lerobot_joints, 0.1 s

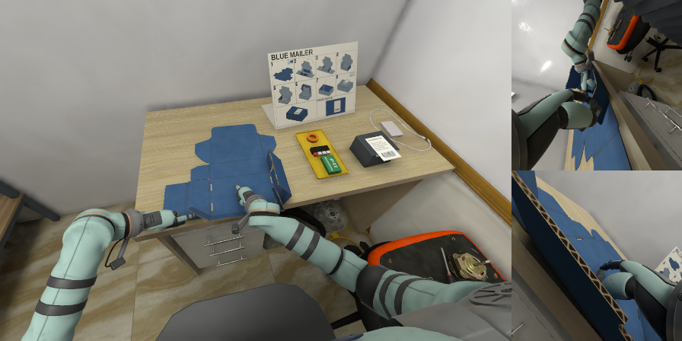R joints 17 15 -40 99 4 -69 64, 459 -59 -10, 22 3 -97, 96 15 22, 0, tips 27 66 79, 21 101 98, 4 34 54. L joints 6 25 -10 116 81 -81 -46, 401 149 61, 39 -13 -91, -9 98 -18, 0, tips 28 -65 79, 18 -91 103, 5 -33 54. Torso joints 261. Base. Head -12 47. Camera 117 -14 621, 59 -14 -79, -21 -98 2
{"right_j1.pos": 17.1, "right_j2.pos": 15.1, "right_j3.pos": -40.0, "right_j4.pos": 99.4, "right_j5.pos": 4.3, "right_j6.pos": -68.9, "right_j7.pos": 63.9, "right_grip.pos": 0, "right_thumb_x.pos": 27.3, "right_thumb_y.pos": 65.8, "right_thumb_z.pos": 79.5, "right_index_x.pos": 21.4, "right_index_y.pos": 100.9, "right_index_z.pos": 97.6, "right_middle_x.pos": 4.4, "right_middle_y.pos": 33.7, "right_middle_z.pos": 54.2, "left_j1.pos": 5.9, "left_j2.pos": 24.7, "left_j3.pos": -10.3, "left_j4.pos": 115.7, "left_j5.pos": 81.4, "left_j6.pos": -80.8, "left_j7.pos": -46.1, "left_grip.pos": 0, "left_thumb_x.pos": 27.6, "left_thumb_y.pos": -65.2, "left_thumb_z.pos": 79.4, "left_index_x.pos": 18.2, "left_index_y.pos": -90.9, "left_index_z.pos": 102.5, "left_middle_x.pos": 4.6, "left_middle_y.pos": -33.3, "left_middle_z.pos": 53.8, "t1.pos": 261.2, "forward.pos": 0.0, "left.pos": 0.0, "turn_left.pos": 0.0, "pan.pos": -12.0, "tilt.pos": 46.9}

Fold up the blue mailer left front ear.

{"right_j1.pos": 17.5, "right_j2.pos": 15.2, "right_j3.pos": -40.4, "right_j4.pos": 98.5, "right_j5.pos": 6.4, "right_j6.pos": -69.5, "right_j7.pos": 62.8, "right_grip.pos": 0, "right_thumb_x.pos": 27.3, "right_thumb_y.pos": 65.8, "right_thumb_z.pos": 79.5, "right_index_x.pos": 25.4, "right_index_y.pos": 72.4, "right_index_z.pos": 105.6, "right_middle_x.pos": 4.4, "right_middle_y.pos": 33.9, "right_middle_z.pos": 54.3, "left_j1.pos": 6.3, "left_j2.pos": 20.3, "left_j3.pos": -14.3, "left_j4.pos": 116.4, "left_j5.pos": 72.1, "left_j6.pos": -80.9, "left_j7.pos": -41.9, "left_grip.pos": 0, "left_thumb_x.pos": 27.6, "left_thumb_y.pos": -65.7, "left_thumb_z.pos": 79.2, "left_index_x.pos": 17.5, "left_index_y.pos": -93.4, "left_index_z.pos": 101.8, "left_middle_x.pos": 4.7, "left_middle_y.pos": -33.3, "left_middle_z.pos": 53.8, "t1.pos": 259.6, "forward.pos": 0.2, "left.pos": -0.3, "turn_left.pos": 0.0, "pan.pos": -11.9, "tilt.pos": 46.9}
